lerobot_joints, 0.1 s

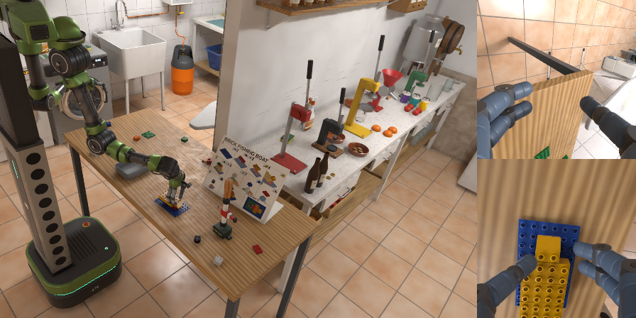R joints 67 11 83 35 -86 95, 317 -637 76, -5 -9 -99, -96 -29 7, 41, tips 0 -30 145, 12 26 146, -12 31 147. L joints 45 -8 99 75 -52 107, 508 419 140, 62 -15 -77, 78 1 62, 51, tips 0 35 145, 12 -34 147, -12 -34 146. Torso joints 816. Base. Camera -485 -1644 1259, 63 52 -58, 69 -71 12
{"right_j1.pos": 66.8, "right_j2.pos": 10.8, "right_j3.pos": 83.3, "right_j4.pos": 35.4, "right_j5.pos": -86.2, "right_j6.pos": 94.8, "right_grip.pos": 33, "right_thumb_x.pos": 0.0, "right_thumb_y.pos": -29.7, "right_thumb_z.pos": 144.6, "right_index_x.pos": 11.5, "right_index_y.pos": 26.5, "right_index_z.pos": 145.9, "right_middle_x.pos": -11.5, "right_middle_y.pos": 31.1, "right_middle_z.pos": 146.8, "left_j1.pos": 44.7, "left_j2.pos": -8.0, "left_j3.pos": 98.9, "left_j4.pos": 75.3, "left_j5.pos": -52.0, "left_j6.pos": 106.9, "left_grip.pos": 41, "left_thumb_x.pos": 0.0, "left_thumb_y.pos": 34.5, "left_thumb_z.pos": 145.5, "left_index_x.pos": 11.5, "left_index_y.pos": -34.0, "left_index_z.pos": 147.0, "left_middle_x.pos": -11.5, "left_middle_y.pos": -33.8, "left_middle_z.pos": 146.4, "t1.pos": 815.8, "forward.pos": 0.0, "left.pos": 0.0, "turn_left.pos": 0.0}

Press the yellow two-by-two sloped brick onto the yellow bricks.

{"right_j1.pos": 70.9, "right_j2.pos": 11.0, "right_j3.pos": 83.2, "right_j4.pos": 39.6, "right_j5.pos": -89.2, "right_j6.pos": 96.8, "right_grip.pos": 34, "right_thumb_x.pos": 0.0, "right_thumb_y.pos": -30.7, "right_thumb_z.pos": 145.2, "right_index_x.pos": 11.5, "right_index_y.pos": 29.5, "right_index_z.pos": 146.9, "right_middle_x.pos": -11.5, "right_middle_y.pos": 30.3, "right_middle_z.pos": 146.7, "left_j1.pos": 44.7, "left_j2.pos": -7.9, "left_j3.pos": 98.9, "left_j4.pos": 75.3, "left_j5.pos": -51.9, "left_j6.pos": 106.9, "left_grip.pos": 41, "left_thumb_x.pos": 0.0, "left_thumb_y.pos": 34.1, "left_thumb_z.pos": 145.5, "left_index_x.pos": 11.5, "left_index_y.pos": -34.0, "left_index_z.pos": 147.2, "left_middle_x.pos": -11.5, "left_middle_y.pos": -33.9, "left_middle_z.pos": 146.4, "t1.pos": 815.8, "forward.pos": 0.0, "left.pos": 0.0, "turn_left.pos": 0.0}
